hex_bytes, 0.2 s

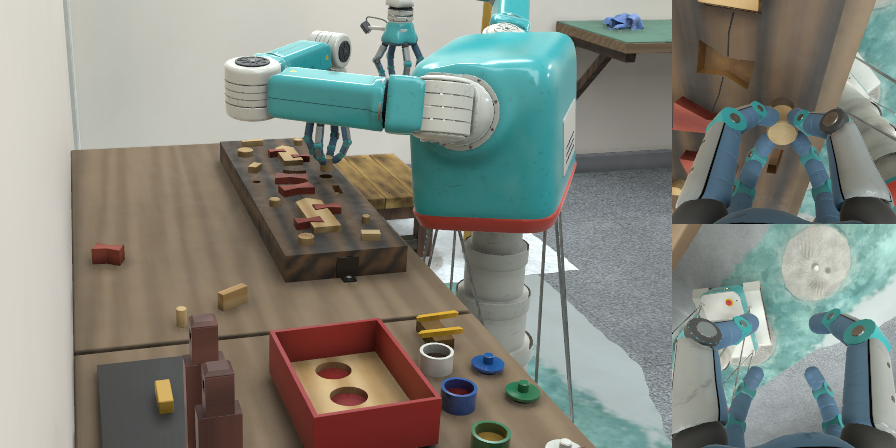R 158 418 2074, 2 100 0, 95 -2 31, 60, tips 0 -36 123, 36 0 123, 0 37 123, -37 0 124. L -3 512 1711, 1 100 0, 37 0 93, 19, tips 0 13 123, 15 0 122, 0 -19 123, -17 0 123. Base. Camera 599, 1 36 93, 100 -3 0

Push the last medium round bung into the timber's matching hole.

80080080080080080086C8008008008008008008008008008008008008017FA8747DF7FE801F80800800800800800800800800800800800800800800800
